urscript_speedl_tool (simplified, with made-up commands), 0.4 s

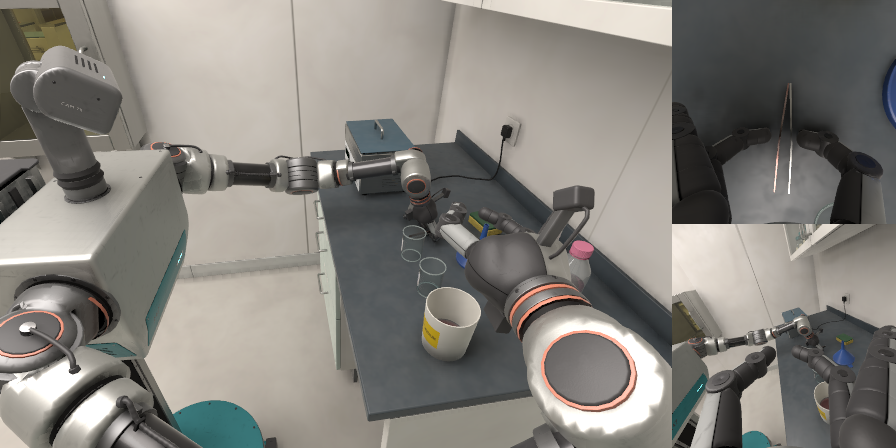R 164 244 362, -4 7 100, 98 20 3, 17, tips 0 -19 145, 23 100 132, 0 17 146, -23 100 132. L 285 686 916, 32 93 18, 36 5 -93, 26, tips 0 23 129, 23 -102 129, 0 -21 131, -23 -101 130. Base. Camera 689, 0 58 82, 100 1 0

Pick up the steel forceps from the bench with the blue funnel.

right: speedl(in_tool([0.000, 0.000, 0.000, 0.00, 0.00, 0.00]), a=5)
right: rq_move(219)
right: set_thumb([0.000, 0.000, 0.000])
right: set_index([0.000, 0.000, 0.000])
right: set_middle([0.000, 0.000, 0.000])
right: set_ring([0.000, 0.000, 0.000])
left: speedl(in_tool([-0.002, -0.002, -0.015, 0.00, 0.00, 0.00]), a=5)
left: rq_move(226)
left: set_thumb([0.000, -0.014, -0.002])
left: set_index([0.000, 0.000, 0.000])
left: set_middle([0.000, 0.018, 0.000])
left: set_ring([0.000, 0.003, 0.003])
set_base([0.000, 0.000, 0.000])
